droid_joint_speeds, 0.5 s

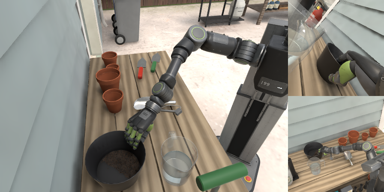R joints 128 59 27 82 54 11 -114, 646 -358 959, 39 -4 -92, 92 -8 39, 37, tips 16 25 113, 25 81 114, 6 76 114, -11 76 111, -28 77 99. Torso joints 771. Camera 986 -88 1558, -62 -44 -65, -57 82 -2

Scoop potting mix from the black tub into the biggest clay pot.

[-0.04, 0.00, 0.03, -0.02, -0.03, 0.00, 0.02, 0.64, -0.001, 0.000, 0.001, 0.000, -0.004, 0.000, 0.000, -0.008, 0.000, 0.000, -0.011, 0.000, 0.000, -0.006, -0.001, 0.000]
